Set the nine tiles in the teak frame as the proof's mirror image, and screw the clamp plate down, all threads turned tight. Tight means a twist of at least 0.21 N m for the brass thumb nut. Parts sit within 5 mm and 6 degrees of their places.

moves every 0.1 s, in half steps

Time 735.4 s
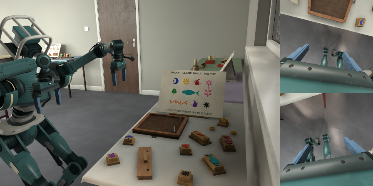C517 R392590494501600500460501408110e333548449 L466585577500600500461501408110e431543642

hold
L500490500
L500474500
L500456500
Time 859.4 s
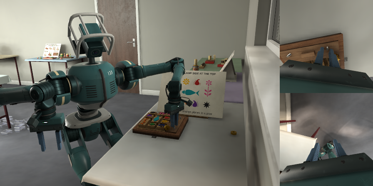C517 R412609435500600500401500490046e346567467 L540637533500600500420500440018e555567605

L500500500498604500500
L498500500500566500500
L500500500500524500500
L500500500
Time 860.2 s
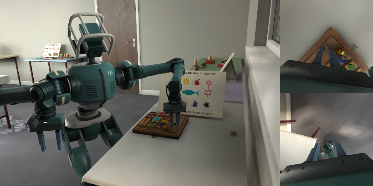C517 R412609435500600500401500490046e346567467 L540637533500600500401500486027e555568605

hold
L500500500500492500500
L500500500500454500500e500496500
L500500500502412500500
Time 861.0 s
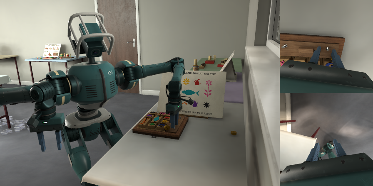C517 R412609435500600500401500490046e346567467 L540637533500600500456500410036e555567605

L500500500502388502500
L498500500502388502500e500496500
L500500500500388500500
L500500500500388500500e498492498
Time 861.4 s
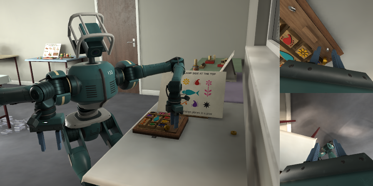C517 R412609435500600500401500490046e346567467 L540637533500600500538500408036e555567605

L500500500502388500500
L500500500502390500500
L500500500500390500500
L500500500500388500500
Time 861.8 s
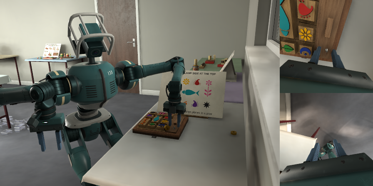C517 R412609435500600500401500490046e346567467 L540637533500600500595500467036e555566605

L500500500502388500500e500494500
L500500500502388500500
L500500500500388500500
L500500500500390500500e498492498
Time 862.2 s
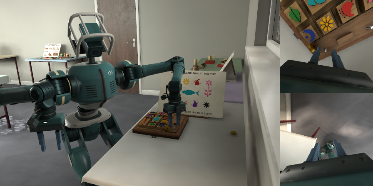C517 R412609434500600500401500490046e346567467 L540637533500600500587500550036e555566605

L500500500502390500500
L500500500502388500500
L500500500500388500500
L500500500500388500500
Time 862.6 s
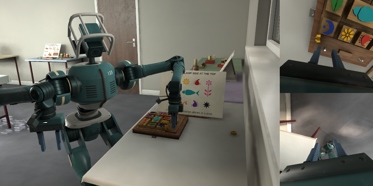C517 R412609435500600500401500490046e346567467 L540637533500600500521500598036e555565604

L500500500502390500500e500492500
L500500500502390500500
L500500500500388500500
L500500500500396500482e498494498
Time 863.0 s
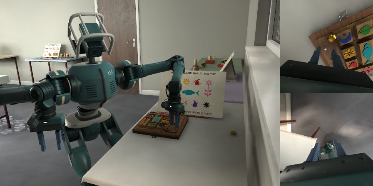C517 R412609434500600500401500490046e346567467 L540637533500600500441500580036e555564604

L500500500500436502500
L500500500500478500500
L500500500500496500500
L500500500500508500500
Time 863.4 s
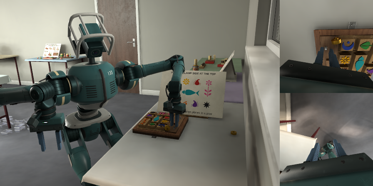C517 R412609435500600500401500490046e346567467 L540637533500600500420500560018e554563604

L500500500500548500500
L500500500500590500500
L500500500500608500500
L500500500498610500500e500500500
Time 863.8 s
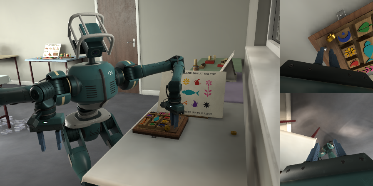C517 R412609435500600500401500490046e346567467 L540637533500600500464500593018e555565604

L500500500498610500500
L500500500498612500500
L500502500500612500500
L500500500500612500500e500500498
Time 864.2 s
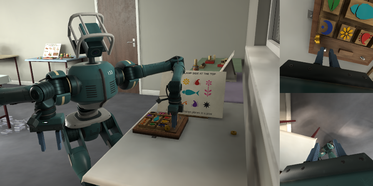C517 R412609435500600500401500490046e346567467 L540637533499600500546500589018e555565604

L500500500498612500500
L500500500498612500500
L500500500498610500500e500500500
L500500500498610500500
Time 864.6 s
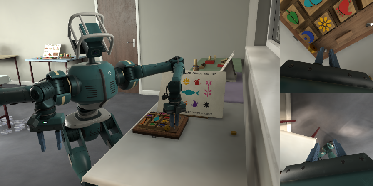C517 R412609435500600500401500490046e346567467 L540637533499600500597501525018e555566604

L500500500498612498500
L500502500500612498500
L500500500500612500500e500498500
L500500500500612500500
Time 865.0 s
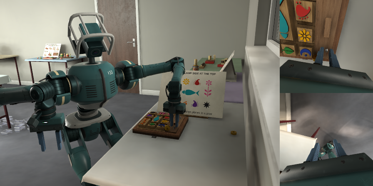C517 R412609435500600500401500490046e346567467 L540637533500600500582500443018e555566604

L500500500498610500500
L500500500498610500500e500502502
L500500500500612500500
L500500500500612500500
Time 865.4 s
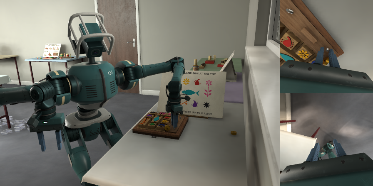C517 R412609435500600500401500490046e346567467 L540637533500600500513500401018e555567605

L500502500500612500500e500500498
L502500500498612500500
L500500500498612500500
L500500500500610500500
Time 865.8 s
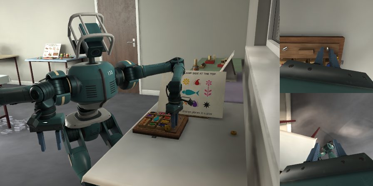C517 R412609435500600500401500490046e346567467 L540637533500600500434499425018e555567605

L500500500500610500500e500498498
L500500500498604500500
L500500500498564500500
L500500500500522500500
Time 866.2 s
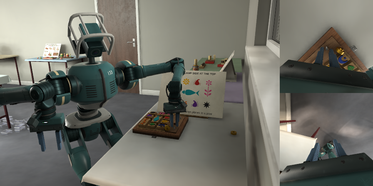C517 R412609435500600500401500490046e346567467 L540637533499600500401499485018e555568605

L500500500
hold
L500500500500500500518
hold
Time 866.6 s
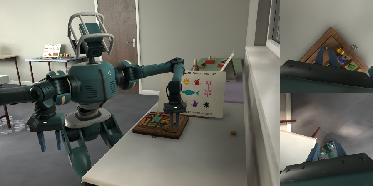C517 R412609435500600500401500490046e346567467 L540637533499600500401499486020e555568605

hold
hold
L500500500500492500500
L500500500500452500500
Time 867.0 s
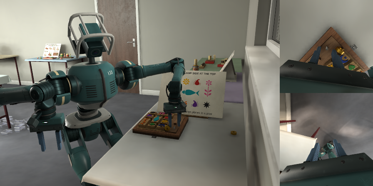C517 R412609435500600500401500490046e346567467 L540637533499600500401499484036e555568605

L500500500502412500500e500494500
L500500500502394500500
L500500500502388500500
L500502500500388500500e500498502
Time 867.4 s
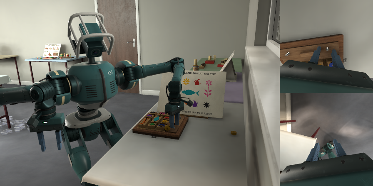C517 R412609435500600500401500490046e346567467 L540637533500600500438500421036e555567605

L500500500500388500500
L500500500502388500500
L500500500502388500500e500498500
L500500500500390500500
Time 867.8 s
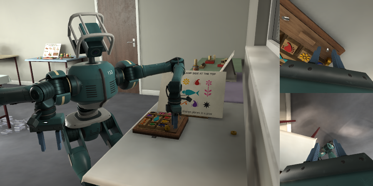C517 R412609435500600500401500490046e346567467 L540638533500600500519500402036e555567604

L500500500500390500500e498492498
L500500500500388500500
L500498500500388500500
L500500500502388502500
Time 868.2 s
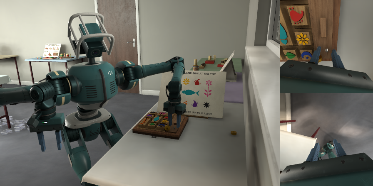C517 R412609435500600500401500490046e346567467 L540637533500600500586500448036e555566605

L500500500502388500500e500496498
L500500500500390500500
L500500500500390500500
L500500500502388500500e500494498
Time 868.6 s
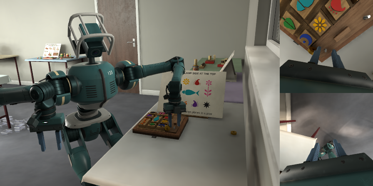C517 R412609435500600500401500490046e346567467 L540637533500600500595500530036e555566605

L500500500502388500500
L500500500500388500500
L500500500500388500500e498492498
L500500500502390500500
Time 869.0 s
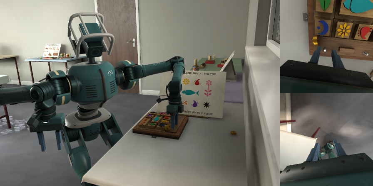C517 R412609435500600500401500490046e346567467 L540637533500600500540500591036e555565604

L498500500502390500500
L500500500500388500500
L500500500500388500500
L500500500502388502500e500496500
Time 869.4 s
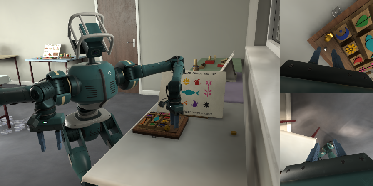C517 R412609435500600500401500490046e346567467 L540637533500600500459500591036e555565604

L500500500502396502482
L500500500500436500500
hold
L500500500500498500500
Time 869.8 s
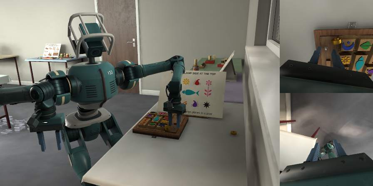C517 R412609435500600500401500490046e346567467 L540637533500600500420500560036e555564604

hold
hold
hold
hold
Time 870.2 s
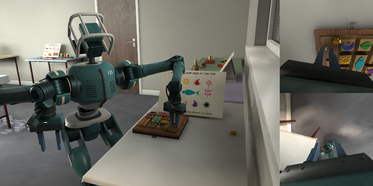C517 R412609435500600500401500490046e346567467 L540637533499600500420500560018e555564604

L500500500500508500500
L500500500500546500500e500498500
L500500500500588500500
L500500500498608500500
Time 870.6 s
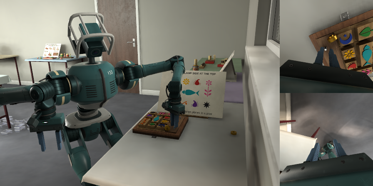C517 R412609435500600500401500490046e346567467 L540637533499600500454500589018e555564604

L500500500498612500500e500500502
L500500500498612498500
L500500500498610498500
L500502502500610500500e500502500
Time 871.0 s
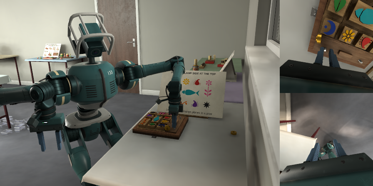C517 R412609435500600500401500490046e346567467 L540638533500600500536500593018e555565604

L500500500500612500500
L500500498498612500500
L500500500498612500500e500500500
L500500500500612500500
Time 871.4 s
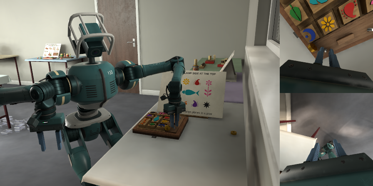C517 R412609435500600500401500490046e346567467 L540637533499600500594501534018e555565604

L500500500500612500500
L500502500498610500500
L500500500498610500500e500500502
L500500500498612500500
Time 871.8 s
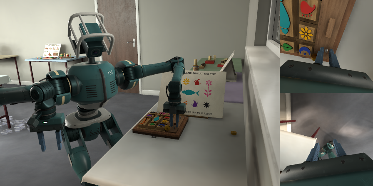C517 R412609435500600500401500490046e346567467 L540638533500600500588500453018e555566604

L500500500498612500500
L500500500498612500500e500502502
L500500500500612498500
L500500500500610498500
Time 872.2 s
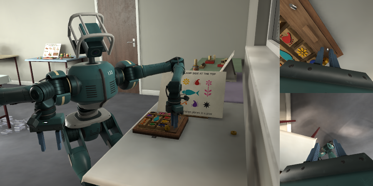C517 R412609435500600500401500490046e346567467 L540638533500600500523500403018e555567605

L500500500500610500500e500500498
L500500500498612500500
L500500500498612500500
L500502502500610500500e500500500
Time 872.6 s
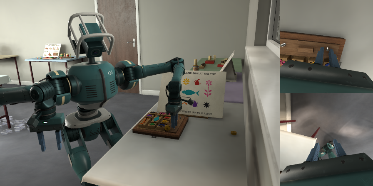C517 R412609435500600500401500490046e346567467 L540638533500600500442500418018e555568605

L502500500500610500500
L500500498500612500500
L500500500500604500500
L500500500500564500500
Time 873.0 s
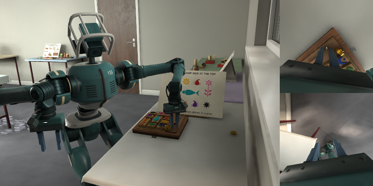C517 R412609435500600500401500490046e346567467 L540638533500600500402500482018e555568605

L500500500498522500500
L500500500500504500500
hold
hold
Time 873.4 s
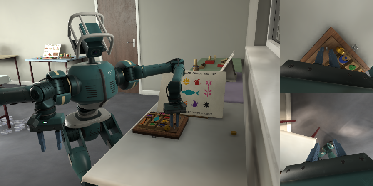C517 R412609435500600500401500490046e346567467 L540638533500600500401500486018e555568605

L500500500500500500518
Le500492502
hold
hold
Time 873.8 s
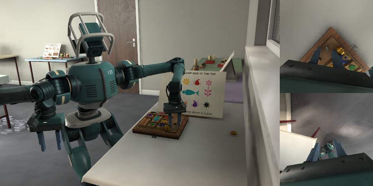C517 R412609435500600500401500490046e346567467 L540638533499600500401499487036e555567605

L500502500500492500500
L500500500500452500500
L500500500500410500500
L500500500502392500500e500496502
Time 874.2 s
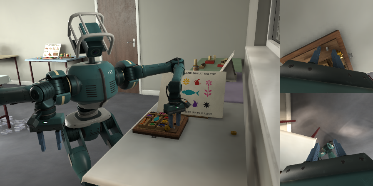C517 R412609435500600500401500490046e346567467 L540638533500600500417500444036e555568605

L500500500502390500500
L500500500500388500500
L500500500500388500500e500498502
L500500500502388500500
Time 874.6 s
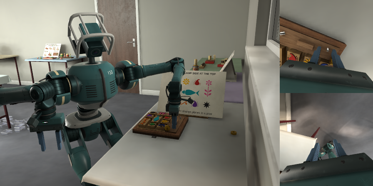C517 R412609435500600500401500490046e346567467 L540638533500600500487500401036e555567605

L500500500502390500500e500496500
L500500500500390500500
L500500500500388500500e500494504
L500500500500388500500
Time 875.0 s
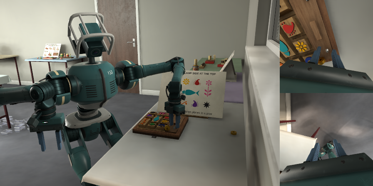C517 R412609435500600500401500490046e346567467 L540638533500600500565500424036e555567604

L500500500500388500500
L500500500500390500500e500498502
L500500500502390502500
L498500500502388502500
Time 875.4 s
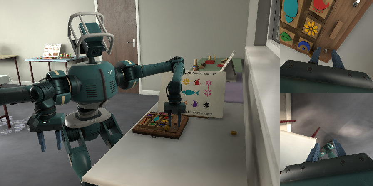C517 R412609435500600500401500490046e346567467 L540638533499600500600501498036e555566604

L500500500500388500500e498494498
L500500500500388498500
L500498500502388500500
L500500500502390500500
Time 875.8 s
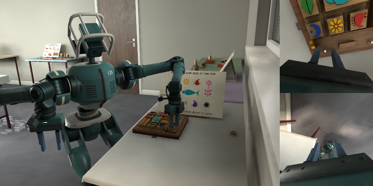C517 R412609435500600500401500490046e346567467 L540638533500600500567500574036e555566604

L500500500500390500500e498494496
L500500500500388500500
L500500500500388500500
L500500500502388502500e500496498
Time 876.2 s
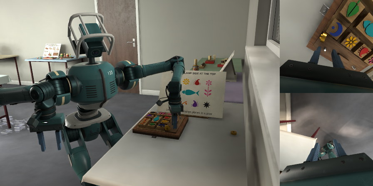C517 R412609435500600500401500490046e346567467 L540638533500600500489500599036e555565604

L500500500502388502500
L500500500502388500500
L500500500502398500482e500496502
L500500500500436500500
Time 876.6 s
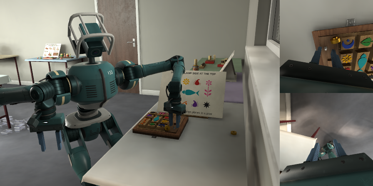C517 R412609435500600500401500490046e346567467 L540638533500600500423500564027e555564604

hold
hold
L500500500500508500500
L500500500500548500500
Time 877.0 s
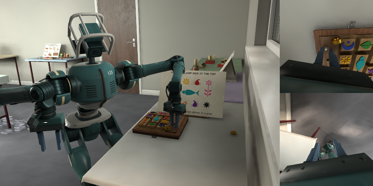C517 R412609435500600500401500490046e346567467 L540638533500600500425500566018e555564604

L500500500500590500500
L500500500500608500500e500500498
L500502500498612500500
L500500500498614500500
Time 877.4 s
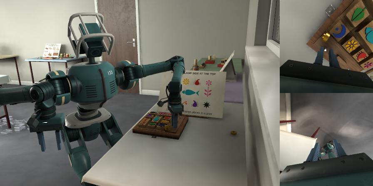C517 R412609435500600500401500490046e346567467 L540638533499600500496500600018e555565604

L500500502500614500500e500500500
L500500500498612500500
L500500498498612500500
L500502500498614498500e500500500
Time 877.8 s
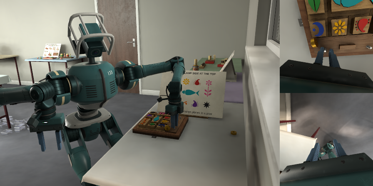C517 R412609435500600500401500490046e346567467 L540638533499600500573500569018e555566604

L500500500498614498500
L500498500500614500500
L500500500500612500500
L500502500498612500500e500500502
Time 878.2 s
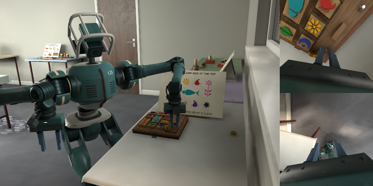C517 R412609435500600500401500490046e346567467 L540638533500600500599500490018e555566604

L500500500498614500500
L500500500500614500500
L500502500500612500500
L500500500498612500500e500498502
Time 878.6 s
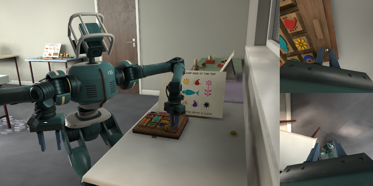C517 R412609435500600500401500490046e346567467 L540638533500600500557500418018e555567604

L500500500498608500500
L500500500500580500500
L500500500500552500500
L500500500500538500500
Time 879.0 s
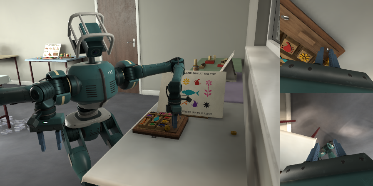C517 R412609435500600500401500490046e346567467 L540638533500600500506500400018e555567604

L500500500500534500500
L500500500500534500500
L500500500500536500500
L500500500500536500500
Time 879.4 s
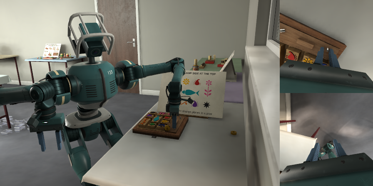C517 R412609435500600500401500490046e346567467 L540638533500600500479500402018e555568604

L500500500500536500500e500494502
L500500500498534500500
L500500500498534500500
L500500500500536500500
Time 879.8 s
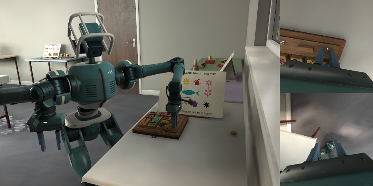C517 R412609435500600500401500490046e346567467 L540638533499600500453499412018e555567605

L500500500500536500500
L500500500500536500500
L500500502500534500500
L500500500500534500500
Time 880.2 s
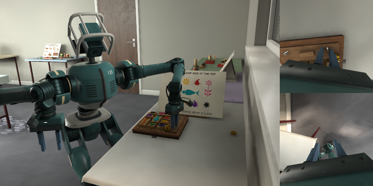C517 R412609435500600500401500490046e346567467 L540638533499600500431499427018e555568605

L500500500500536500500
L500500500500536500500e498492496
L500500500500534500500
L500498500500534498500
